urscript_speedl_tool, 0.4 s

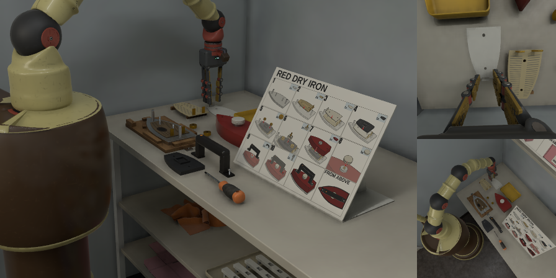R 21 658 2074, 0 100 0, -84 0 -54, 34. Base. Camera 701, 0 37 93, 100 -1 0

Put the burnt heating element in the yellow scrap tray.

speedl(in_tool([0.119, 0.154, -0.093, 0.00, 0.00, 0.00]), a=5)
rq_move(128)
set_base([0.000, 0.000, 0.000])
